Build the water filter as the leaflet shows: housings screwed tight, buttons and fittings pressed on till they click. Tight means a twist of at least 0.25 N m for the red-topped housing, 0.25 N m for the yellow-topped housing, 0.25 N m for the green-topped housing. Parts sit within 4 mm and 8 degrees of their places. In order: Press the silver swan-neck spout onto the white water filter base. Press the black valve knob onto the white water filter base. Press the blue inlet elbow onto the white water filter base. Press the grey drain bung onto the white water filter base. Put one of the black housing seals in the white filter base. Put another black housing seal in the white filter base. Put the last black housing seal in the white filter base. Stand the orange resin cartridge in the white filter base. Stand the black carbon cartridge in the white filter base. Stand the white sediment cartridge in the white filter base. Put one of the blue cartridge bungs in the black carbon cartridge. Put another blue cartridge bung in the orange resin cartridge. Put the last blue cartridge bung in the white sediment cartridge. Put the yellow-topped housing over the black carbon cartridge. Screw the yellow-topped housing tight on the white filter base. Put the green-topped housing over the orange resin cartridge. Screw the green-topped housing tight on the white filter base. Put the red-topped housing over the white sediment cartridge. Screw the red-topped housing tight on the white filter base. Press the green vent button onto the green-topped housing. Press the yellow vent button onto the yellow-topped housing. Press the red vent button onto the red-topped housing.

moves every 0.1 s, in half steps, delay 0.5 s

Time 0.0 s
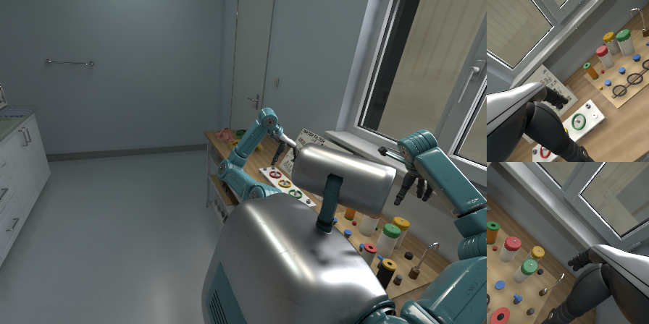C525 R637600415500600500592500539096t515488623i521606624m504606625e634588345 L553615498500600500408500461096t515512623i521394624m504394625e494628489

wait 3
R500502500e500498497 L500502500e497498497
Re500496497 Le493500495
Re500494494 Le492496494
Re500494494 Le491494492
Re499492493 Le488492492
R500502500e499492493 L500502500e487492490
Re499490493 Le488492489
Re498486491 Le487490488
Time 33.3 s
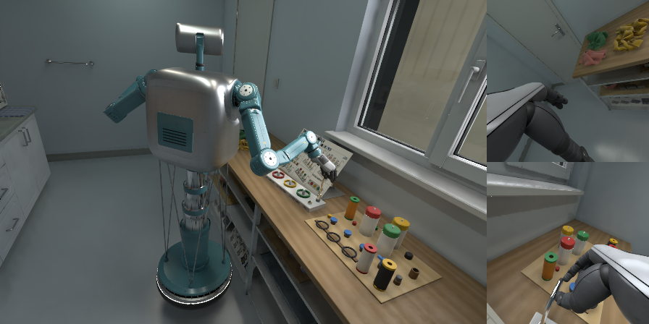C525 R611638511535591523551502414011t513530624i516568625m506543574e527606473 L369615661500600500462500408096t515512623i521394624m504394625e336598579

hold
hold
hold
hold
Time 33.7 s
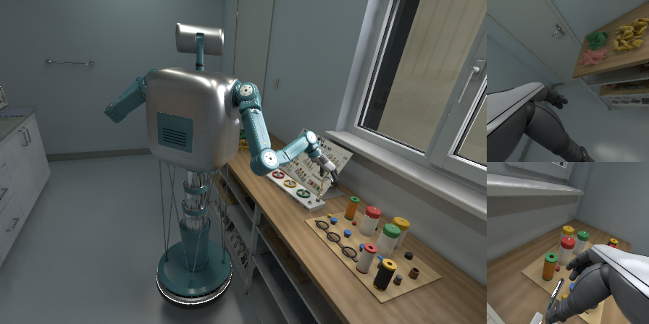C525 R612638511535591524551502414088t513494625i521599626m505596626e527606474 L369615661500600500462500408096t515512623i521394624m504394625e336598579

hold
B496496500
B490490500
B484483500
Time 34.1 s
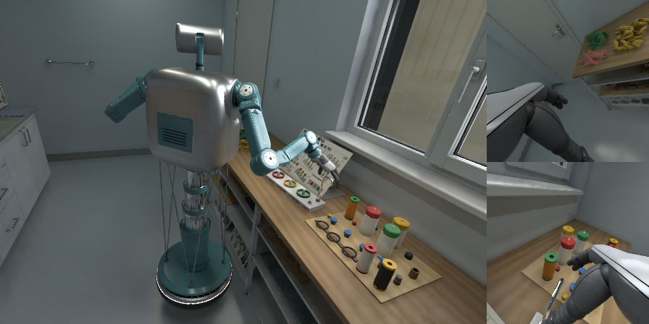C525 R612638511535591524551502414096t515488623i523605624m506606626e527606474 L369615661500600500462500408096t515512623i521394624m504394625e336598579

B477477500
B471472499
B467467499
B463462500
B459458500
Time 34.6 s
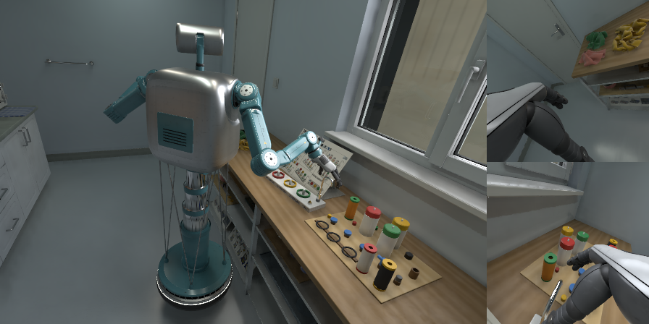C525 R613638508535591523551502414096t515488623i523605624m506606626e529606469 L370615657500600500462500408096t515512623i521394624m504394625e339598574

B456456499
B454454499
B452452499
B452452500
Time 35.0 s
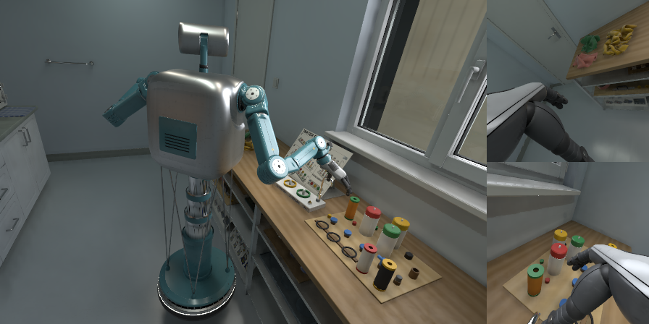C525 R620638490535591523551502414096t515488623i523605624m506606626e537606450 L377615640500600500461500408096t515512623i521394624m504394625e346598555

B453453500
B455455499
B457457499
B461460500
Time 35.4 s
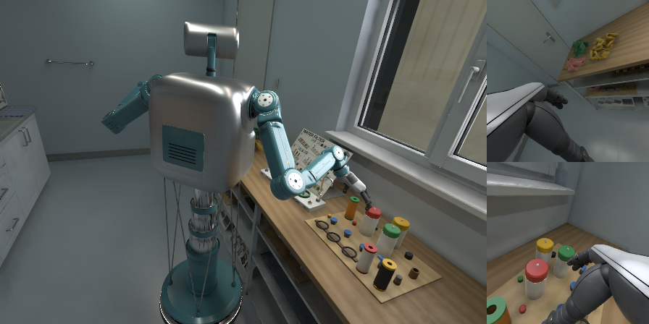C525 R631638463535591523551502414096t515488623i523605624m506606626e548606422 L389615614500600500461500408096t515512623i521394624m504394625e357598528

B465464500
B469468499
B474474499
B480480500
